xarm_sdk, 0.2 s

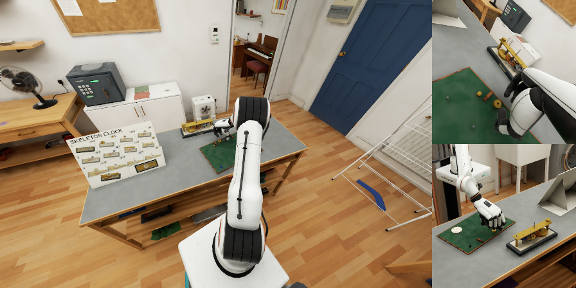R 661 -321 41, 0 0 -100, 97 26 0, 19, tips 24 38 154, 24 96 157, 9 62 105, -14 57 94, -30 55 84. Camera 11 113 783, 60 -36 -72, -52 -86 0
arm.set_servo_cartesian([661.4, -321.1, 40.9, 179.9, 0.1, 105.0])
arm.set_gripper_position(120)
arm.move_thumb(24.0, 38.1, 154.5)
arm.move_index(24.5, 95.5, 156.7)
arm.move_middle(8.7, 61.7, 105.0)
arm.move_ring(-13.6, 57.5, 94.0)
arm.move_little(-30.4, 55.4, 84.4)

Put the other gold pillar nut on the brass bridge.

arm.set_servo_cartesian([661.8, -319.0, 36.6, 179.9, 0.1, 105.0])
arm.move_thumb(24.0, 37.9, 154.5)
arm.move_index(24.5, 95.6, 156.7)
arm.move_middle(8.4, 61.7, 104.3)
arm.move_ring(-13.7, 57.5, 94.2)
arm.move_little(-30.3, 55.4, 83.9)
